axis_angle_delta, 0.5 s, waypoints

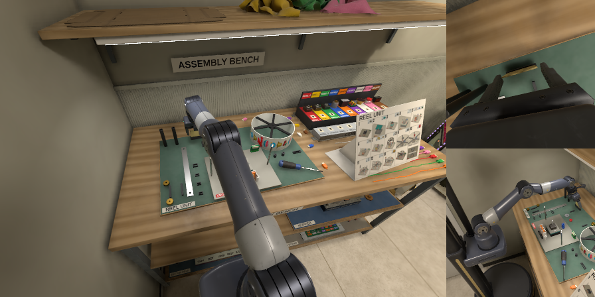R 801 83 68, 34 -1 -94, -2 -100 0, 83. Base. Camera 22 134 688, 69 -18 -70, -25 -97 0

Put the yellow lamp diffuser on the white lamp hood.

position: 0.0 0.0 0.1; gripper: 5.8
base: 0.0 0.0 0.0
